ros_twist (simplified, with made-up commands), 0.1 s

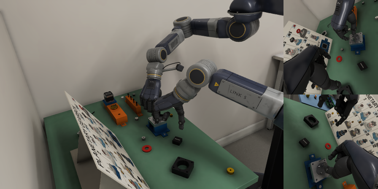R 490 -244 94, 1 0 -100, 71 71 0, 9, tips 15 30 124, 15 64 126, 7 43 74, -10 40 66, -21 39 59. L 521 -90 146, 0 0 -100, -56 83 0, 51, tips 15 -1 124, 15 -91 126, 6 -43 75, -10 -40 66, -21 -39 59. Base. Camera 846 462 607, -35 -81 -47, -90 44 -9

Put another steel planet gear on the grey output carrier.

right_twist: {linear: {x: 0.002, y: -0.015, z: 0.064}, angular: {x: 0.00, y: 0.00, z: 0.00}}
right_gripper: {position: 0.009}
right_thumb: {thumb_x: 0.000, thumb_y: 0.000, thumb_z: 0.000}
right_index: {index_x: 0.000, index_y: 0.000, index_z: 0.000}
right_middle: {middle_x: 0.000, middle_y: 0.000, middle_z: 0.000}
right_ring: {ring_x: 0.000, ring_y: 0.000, ring_z: 0.000}
right_little: {little_x: 0.000, little_y: 0.000, little_z: 0.000}
left_twist: {linear: {x: 0.064, y: -0.182, z: -0.141}, angular: {x: 0.01, y: 0.02, z: -0.12}}
left_gripper: {position: 0.036}
left_thumb: {thumb_x: 0.000, thumb_y: -0.040, thumb_z: 0.001}
left_index: {index_x: 0.000, index_y: 0.043, index_z: -0.005}
left_middle: {middle_x: 0.000, middle_y: 0.000, middle_z: 0.000}
left_ring: {ring_x: 0.000, ring_y: 0.000, ring_z: 0.000}
left_little: {little_x: 0.000, little_y: 0.000, little_z: 0.000}
cmd_vel: {linear: {x: 0.000, y: 0.000}, angular: {z: 0.00}}
